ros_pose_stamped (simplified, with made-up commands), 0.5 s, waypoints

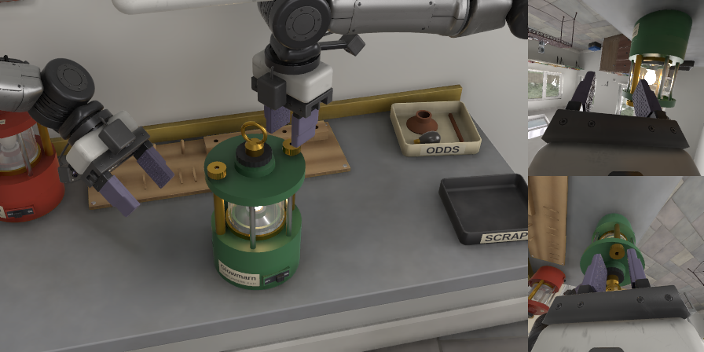R 176 -52 223, 0 0 -100, -83 -56 0, 35. L 172 152 151, -58 -55 -60, 68 -73 0, 60. Base. Camera -558 140 786, 74 -16 -65, -21 -98 0
right_pose: {position: {x: 0.1760, y: -0.0519, z: 0.2227}, orientation: {x: 0.883, y: -0.469, z: 0.002, w: 0.001}}
right_gripper: {position: 0.0347}
left_pose: {position: {x: 0.1717, y: 0.1516, z: 0.1513}, orientation: {x: 0.832, y: 0.329, z: -0.416, w: 0.165}}
left_gripper: {position: 0.0602}
base: {forward: 0.0000, left: 0.0000, turn_left: 0.000}

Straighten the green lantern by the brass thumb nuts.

right_pose: {position: {x: 0.1748, y: -0.0532, z: 0.2034}, orientation: {x: 0.885, y: -0.465, z: -0.001, w: -0.001}}
left_pose: {position: {x: 0.1712, y: 0.1508, z: 0.1511}, orientation: {x: 0.832, y: 0.328, z: -0.415, w: 0.166}}
base: {forward: 0.0000, left: -0.0001, turn_left: 0.000}
